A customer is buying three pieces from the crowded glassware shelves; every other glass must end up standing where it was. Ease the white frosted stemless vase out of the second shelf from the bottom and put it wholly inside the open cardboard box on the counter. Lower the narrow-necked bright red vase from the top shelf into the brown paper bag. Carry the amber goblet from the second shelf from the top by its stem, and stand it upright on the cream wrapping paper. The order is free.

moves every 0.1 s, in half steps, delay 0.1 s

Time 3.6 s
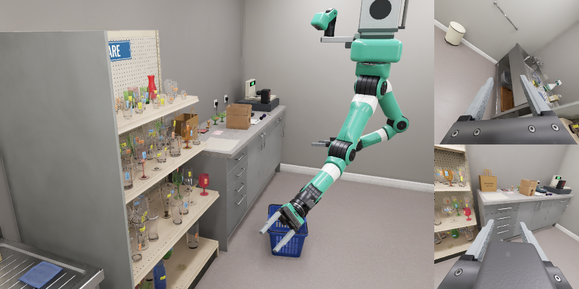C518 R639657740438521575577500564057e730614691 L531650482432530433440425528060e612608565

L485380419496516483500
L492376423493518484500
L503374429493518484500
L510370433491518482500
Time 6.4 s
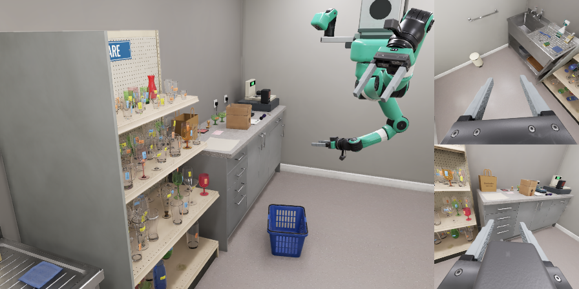C518 R639657740438521575577500564057e730614691 L586535462442569456437496578060e632537527

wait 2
R500502500 L498502499
R500508500e499510507 L498510499e500510500
R500518500e499520507 L500520500e500520500
R500530500e500532506 L500530500e500532500
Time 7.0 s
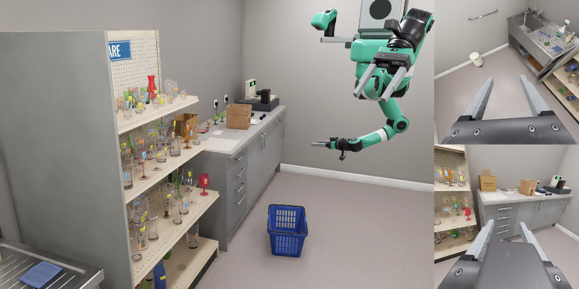C518 R639658740438521576577500564057e730615692 L586536462442569456437496578060e632537527

R500540500e500542503 L500540500e500542500
R500552500e499550502 L500550500e500552500
R500562500e497556500 L500562500e500564497
R500566500e494558500 L500566500e500568497
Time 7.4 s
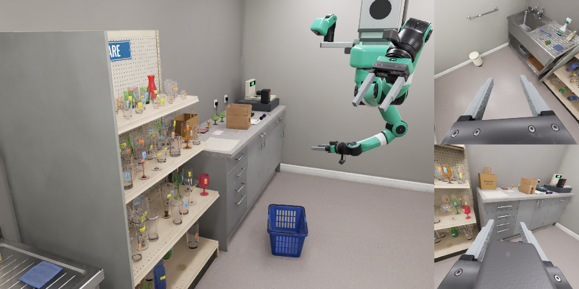C518 R639664740438521575577500564057e730620692 L586542462442569456437496578060e632543527

R502562501e497556500 L500564500e500566497
R502558501e497556500 L500558500e500560500
R500556500e500556500 L500556500e500556500
R500556500e500558500 L500556500e500556500
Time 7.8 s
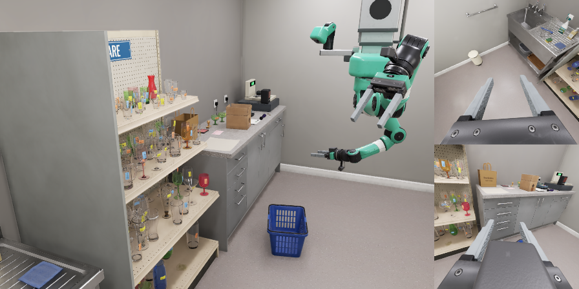C518 R639674740438520576577500564057e729629692 L586552462442569456437496578060e632553527

R500558500e500558500 L500556500e500558500
R500556500e500556500 L500554500e500556500
R500554500e500554500 L500552500e500554500
R500552500e500554500 L500552500e500552500
